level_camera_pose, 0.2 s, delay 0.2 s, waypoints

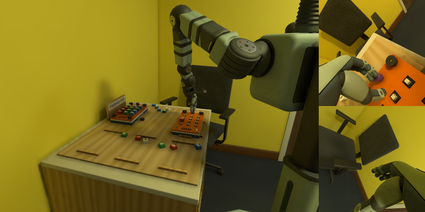R 608 188 1072, 0 100 0, -13 0 99, 81, tips 13 -10 103, 18 89 104, 3 90 105, -11 90 102. L 186 365 968, -2 100 -7, -37 -7 -92, 24, tips 13 -18 104, 19 -54 103, 5 -55 103, -9 -34 56. Base. Camera 433, 0 33 94, 100 0 0
R652547518500600500487500599081t500500500i500500500m500500500r500500500 L547591492498600493463493408024t500500500i500500500m500500500r500500500 B500500500

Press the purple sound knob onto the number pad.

R652547518500600500486500599081 L546590491498600491462491408034t500501500i501488503m501491503r500500499
